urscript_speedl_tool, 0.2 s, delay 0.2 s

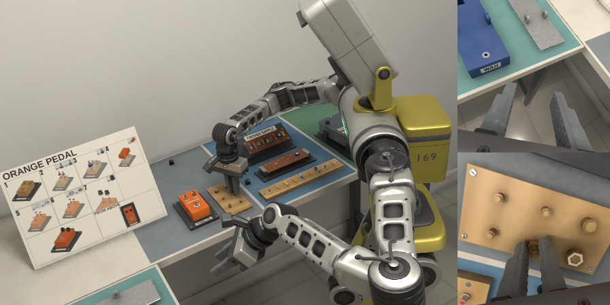R -115 952 1286, 0 100 0, -84 0 54, 14. L -135 820 830, -72 68 14, 19 0 98, 39. Base. Camera 982, -7 53 84, 99 14 0

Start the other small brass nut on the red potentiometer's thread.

speedl(in_tool([0.000, 0.000, 0.000, 0.00, 0.00, 0.00]), a=5) # right
rq_move(237) # right
speedl(in_tool([0.000, 0.000, 0.000, 0.00, 0.00, 0.00]), a=5) # left
rq_move(164) # left
set_base([0.000, 0.000, 0.00])
